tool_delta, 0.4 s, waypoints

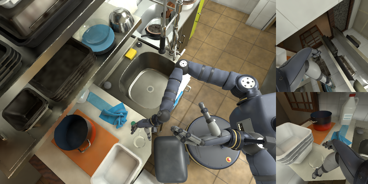R -86 1026 104, -18 78 -60, -93 6 36, 96, tips 15 -12 123, 21 106 124, 4 106 125, -13 107 122, -28 104 102. L 111 520 107, -63 -17 76, 76 4 65, 96, tips 15 12 123, 21 -106 124, 4 -106 125, -13 -107 122, -28 -104 102. Camera 2018, -9 93 36, 99 10 0

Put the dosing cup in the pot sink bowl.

R493507500495493495500t500500500i500500500m500500500r500500500l500500500 L500500500
